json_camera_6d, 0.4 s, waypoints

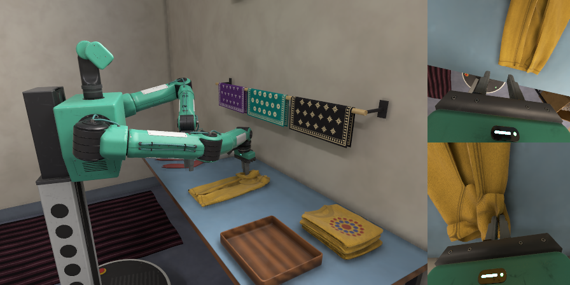R 166 152 1461, 11 93 36, -60 -23 77, 6. L -115 112 1308, 1 95 30, 51 26 -82, 40. Base. Camera 637, -3 -95 -31
{"right": {"position": [0.166, 0.152, 1.461], "rotation": [-0.792, 0.301, -0.531, -0.601, -0.229, 0.766], "gripper": 0.006}, "left": {"position": [-0.115, 0.112, 1.308], "rotation": [0.857, -0.166, 0.487, 0.515, 0.255, -0.819], "gripper": 0.040}, "base": [0.000, 0.000, 0.000]}

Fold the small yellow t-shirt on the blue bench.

{"right": {"position": [0.167, 0.152, 1.461], "rotation": [-0.791, 0.308, -0.529, -0.601, -0.226, 0.767], "gripper": 0.001}, "left": {"position": [-0.115, 0.112, 1.309], "rotation": [0.857, -0.166, 0.487, 0.514, 0.255, -0.819], "gripper": 0.040}, "base": [0.000, 0.000, 0.000]}
